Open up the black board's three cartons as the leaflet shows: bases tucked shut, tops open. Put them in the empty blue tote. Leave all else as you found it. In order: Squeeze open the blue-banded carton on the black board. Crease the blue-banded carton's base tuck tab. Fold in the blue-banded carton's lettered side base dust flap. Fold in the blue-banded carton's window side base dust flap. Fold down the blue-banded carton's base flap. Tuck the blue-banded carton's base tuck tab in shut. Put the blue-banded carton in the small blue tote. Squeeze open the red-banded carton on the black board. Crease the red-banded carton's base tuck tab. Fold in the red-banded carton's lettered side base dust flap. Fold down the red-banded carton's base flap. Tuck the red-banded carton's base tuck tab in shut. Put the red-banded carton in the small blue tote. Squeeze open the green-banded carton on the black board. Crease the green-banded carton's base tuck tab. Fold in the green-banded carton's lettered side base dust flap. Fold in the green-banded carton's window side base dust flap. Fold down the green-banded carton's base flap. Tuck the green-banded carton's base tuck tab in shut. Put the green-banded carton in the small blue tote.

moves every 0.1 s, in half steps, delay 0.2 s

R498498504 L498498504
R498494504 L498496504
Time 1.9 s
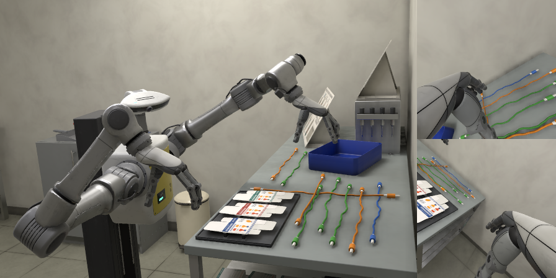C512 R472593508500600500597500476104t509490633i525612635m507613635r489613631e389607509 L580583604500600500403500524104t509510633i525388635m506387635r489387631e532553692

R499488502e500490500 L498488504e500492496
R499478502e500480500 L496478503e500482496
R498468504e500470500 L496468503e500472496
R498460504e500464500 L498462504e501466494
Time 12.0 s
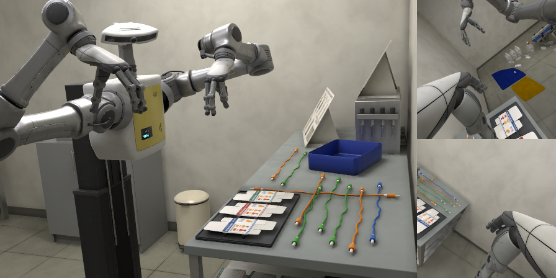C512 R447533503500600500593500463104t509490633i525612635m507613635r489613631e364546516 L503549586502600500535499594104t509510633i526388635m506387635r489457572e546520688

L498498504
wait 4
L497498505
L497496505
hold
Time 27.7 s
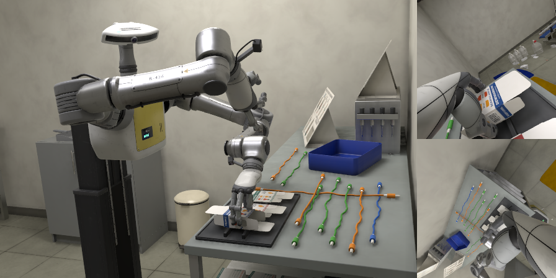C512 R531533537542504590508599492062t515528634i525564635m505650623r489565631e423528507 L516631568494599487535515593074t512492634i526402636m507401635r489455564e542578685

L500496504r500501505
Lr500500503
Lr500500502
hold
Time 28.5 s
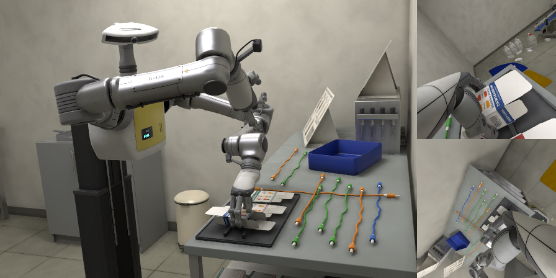C512 R531533537542504591508599492062t515528634i525564635m505650623r489565631e423528507 L516632568498600495535505594078t511496634i526402636m507402635r489457571e542574680

Lt500498500i500499500m500501500
Lt500490500i500502500m500502499r500500497
Lt501481499i499510500m500507499
Lt500484499r500500497
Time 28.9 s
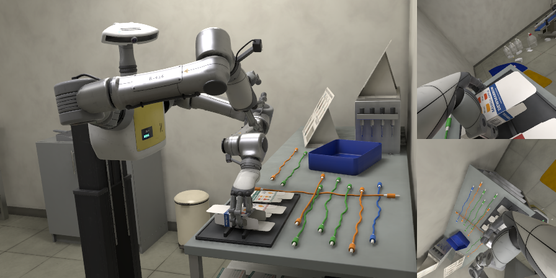C512 R531533537542504591508599492062t515528634i525564635m505650623r489565631e423528507 L516632568498600495535505593070t511494634i526405636m507409635r489457571e542574680

Lt500485498i499510499m500513498r500500497
Lt500484498r500500497
L498494504t500484498r500500497
L498486504t500482499i500507500m499510499r500499497
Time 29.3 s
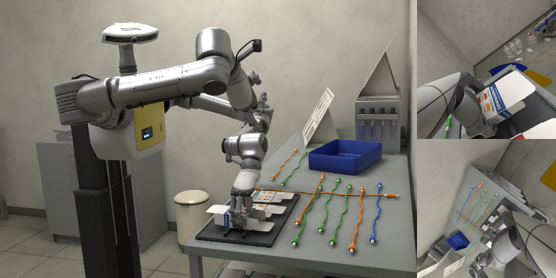C512 R531533537542504591508599492062t515528634i525564635m505650623r489565631e423528507 L516632568498600495535505593063t512488634i525410636m507409635r489457567e542574680

L498474504t500482499r500499497
L498456504t500482499r500499497
L500442504500498500500t500482498m500510498r500499498
L505434507499492502500t500482498r500499498
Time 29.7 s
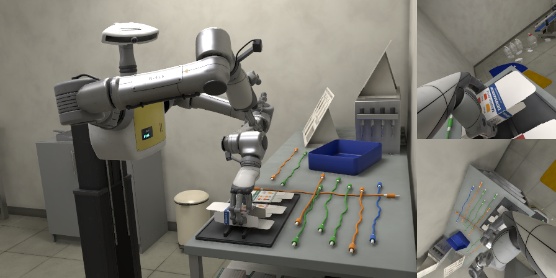C512 R531533537542504591508599492062t515528634i525564635m505650623r489565631e423528507 L516629569498600495535505594063t512489634i526411636m507410635r489456563e543572681

L511432513497484505500t500482498r500499499
L519438519495476506500t500483498r500499499
L525446522494470508500t500483498
L525452525493468510500t500483498
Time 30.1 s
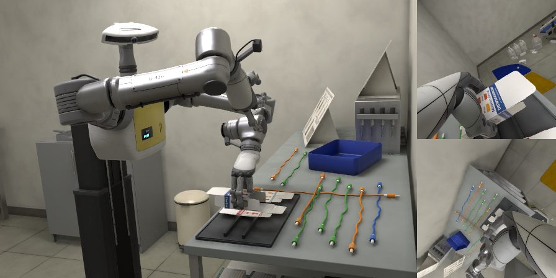C512 R531533537542504591508599492062t515528634i525564635m505650623r489565631e423528507 L517616570496600494529507596063t512489634i526411636m507410635r489454561e545566683

L527452526493468510500t500482498
L527452526493466510500t500482498
L525452525493466510500t500482498
L525454525493466510500t500482498
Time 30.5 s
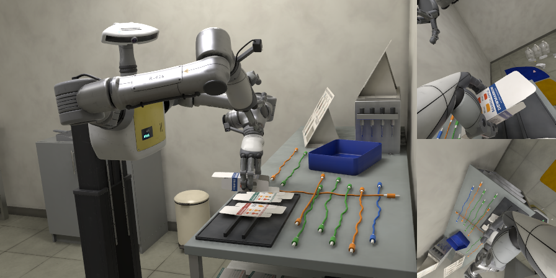C512 R531533537542504591508599492062t515528634i525564635m505650623r489565631e423528507 L523604574492599487505513599063t512489634i526411636m507410635r489454560e547566692

L525454525493466510500t499482498
L527452526493466510500t499483498
L526452527493466510500t499483498e504494522
L526452527493466510500t499482498
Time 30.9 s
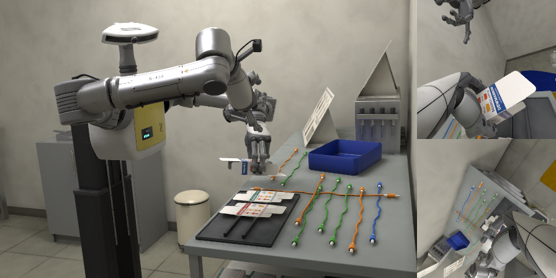C512 R531533537542504591508599492062t515528634i525564635m505650623r489565631e423528507 L529594579489597479478518596063t512489634i526411636m507410635r489454560e548568699

R499498506 L525452525495468509500t499482498
R501498512 L525452525495468509500t499482498
R505498521 L525452525493466510500t499482498
R512498533498500499500 L525454526493466510500t499482498
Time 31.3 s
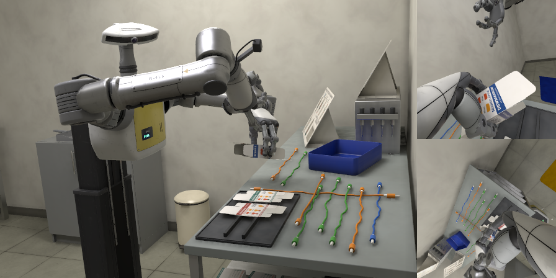C512 R531533537542504591508599492062t515528634i525564635m505650623r489565631e423528507 L535584584488595471453521586063t512489634i526411636m507410635r489454560e549567704

R516498547 L525454526494466508500t499482498
R520498556 L525452525494466508500t499482498
R522498561 L525452525493466510500t499482498
R521498563 L525452525493466510500t499482498
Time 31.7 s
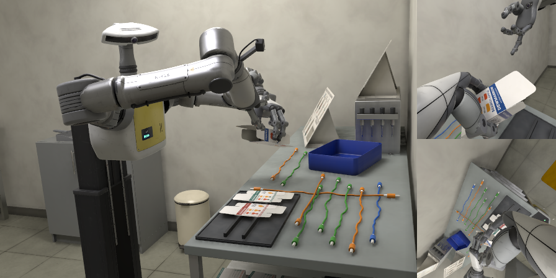C512 R533533543542504590509599491062t515528634i525564635m505650623r489565631e425528507 L541574589490592463431521569063t512489634i526411636m507410635r489454560e549566706

R522498566 L525452526495466509500t499482498
R523498564 L523452526495466509500t499482498
R520498560e532494508 L522454523494468508500t499482498
R518498552 L519462519495472506500t499482498
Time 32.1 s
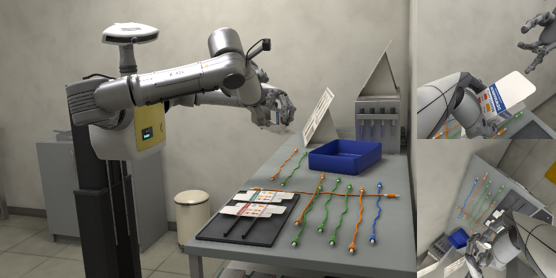C512 R539533557542504590509599491062t515528634i525564635m505650623r489565631e430529508 L547563593494589455414518548063t512489634i526411636m507410635r489454560e550562706

R513496543 L516468517497478505500t499482498
R507498529 L510476512498484504500t499482498
R504498518 L505486507499490502500t499482498
Lt499482498
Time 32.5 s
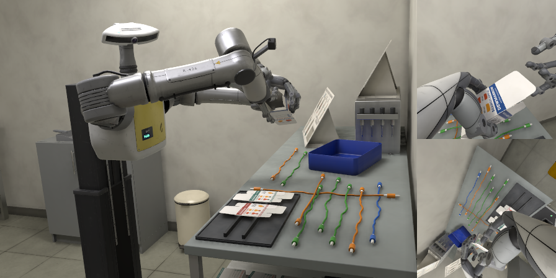C512 R543533568542504591509599491062t515528634i525564635m505650623r489565631e436528510 L552555597499587451405514527063t512489634i526411636m507410635r489454560e550558705

L498498504t498482498
Lt498482498
Lt498482498
R500502509 Lt498482498
R504510518499500502500 Lt498482498
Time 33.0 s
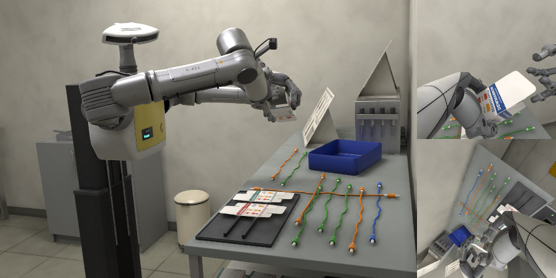C512 R544533570542504590509599491062t515528634i525564635m505650623r489565631e437528510 L553553598500587450404513523063t512489634i526411636m507410635r489454560e550557704

R508516527499498502500 Lt498482498
R511516531499498502500 Lt498482498
R509518530 Lt498482498
R508518527 Lt498482498
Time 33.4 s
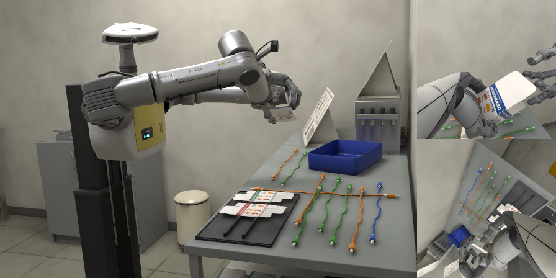C512 R545535573542505591508599491062t515528634i525564635m505650623r489565631e439528510 L553553598500587450404513523063t512489634i526411636m507410635r489454560e550557704

R506520519500500500500 Lt498482498
R502524505 Lt498482498
R497526496 Lt498482498
R497526494 Lt498482498
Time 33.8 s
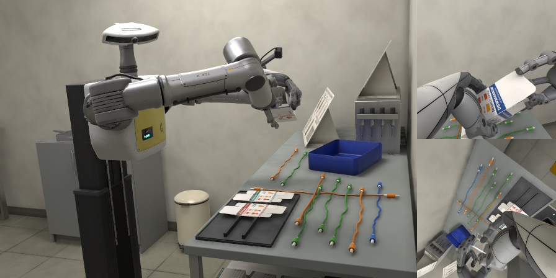C512 R547540578541505591507599491062t515528634i525564635m505650623r489565631e442530511 L553553598500587450404513523063t512489634i526411636m507410635r489454560e550557704

R499524497 Lt498482498
R503522504 Lt498482498
R504518509 Lt498482498
R502514513 Lt498482498
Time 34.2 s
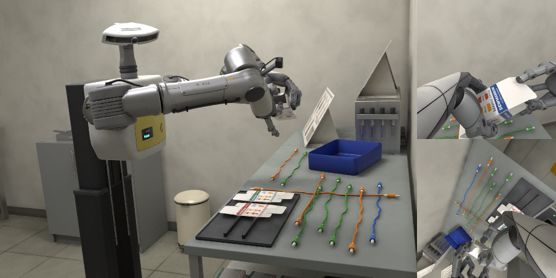C512 R547546576541505591507599491063t515528634i525564635m505650623r489565631e441533510 L553553598500587450404513523063t512489634i526411636m507410635r489454560e550557704

R501510512 Lt498482498
R500504509 Lt498482498
R494492503 Lt497482498
R479474500 Lt497482498
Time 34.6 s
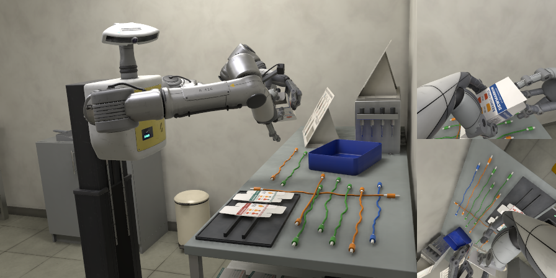C512 R548550578541505591507599491063t515528634i525564635m505650623r489565631e442535510 L553553598500587450404513523063t512489634i526411636m507410635r489454560e550557704

R468464501499500502500 Lt497482498
R466472509496500503500 Lt497482498
R468486513495500502500e487478500 Lt497482498
R472494515493500501500 Lt497482498
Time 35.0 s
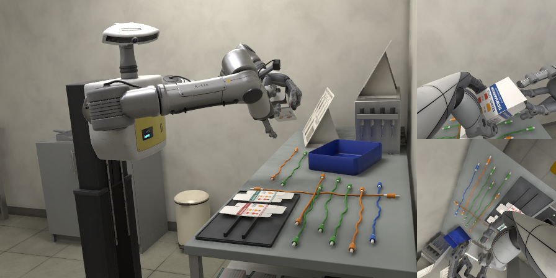C512 R544546577541505591507599491062t515528634i525564635m505650623r489565631e439533510 L553553598500587450404513523063t512489634i526411636m507410635r489454560e550557704

R479492518495500502500 Lt497482498
R495492531 Lt497482498
R513492536 Lt497482498
R533494524 Lt497482498
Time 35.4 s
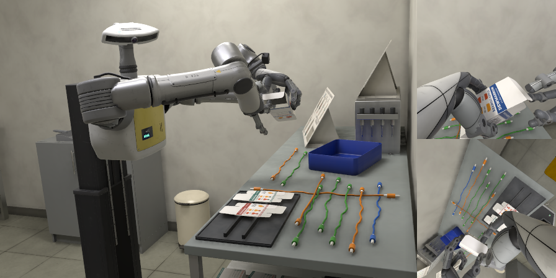C512 R539544580542510590506599487062t515528634i525564635m505650623r489565631e435528509 L553553598500587450404513523063t512489634i526411636m507410635r489454560e550557704

R542496511 Lt497482498
R537500508 Lt497482498
R527502509498500499500 Lt497483498
R517502511 Lt497483498
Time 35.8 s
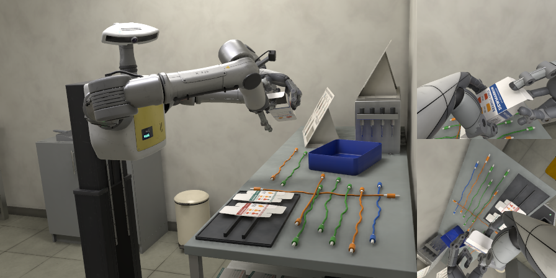C512 R545543585541510591505599487062t515528634i525564635m505650623r489564631e443528512 L553553598500587450404513523063t512489634i526411636m507410635r489454560e550557704

R507500504500498500500 Lt497482498
R496494482501494503500 Lt497482498
R493490462502490505500 Lt497482498
R496492455500492504500 Lt497482498
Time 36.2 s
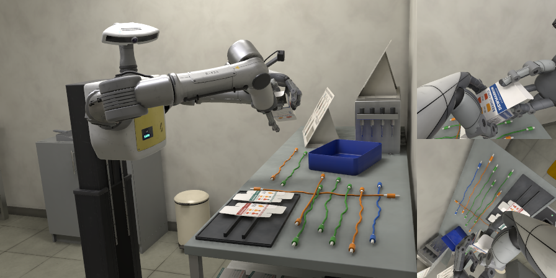C512 R549544586540510591505599486062t515528634i525564635m505650623r489564631e447529513 L553553598500587450404513523063t512489634i526411636m507410635r489454560e550557704

R505496460500492504500 Lt496482498
R519496476502490505500 Lt496482498
R531494489501488507500 Lt496482498
R535494494499488506500 Lt496482498
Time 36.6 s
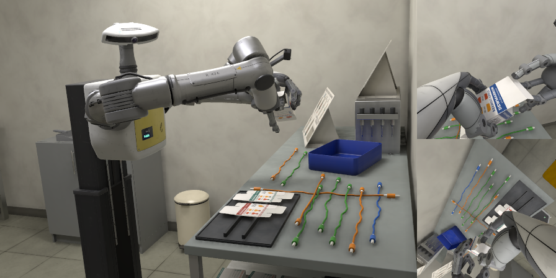C512 R549543576534511593502599487062t515528634i525564635m505650623r489564631e448530513 L553553598500587450404513523063t512489634i526411636m507410635r489454560e550557704

R530494502500484509500 Lt496482498
R525492525502476513500 Lt496482498
R513492541502474513500 Lt496482498
R488496536500482509500 Lt496482498
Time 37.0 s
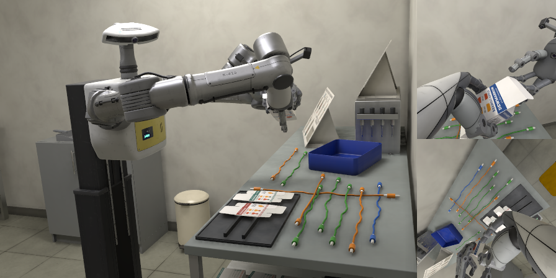C512 R555542574523512596497599488062t515528634i525564635m505650623r489564631e459530519 L553553598500587450404513523063t512489634i526411636m507410635r489454560e550557704

R465498524500492504500e493494496 Lt496482498
R456500520 L495496502t496482498m500510498
R464504517499504497500 Lt496482498
R482506518497516492500 Lt496482498
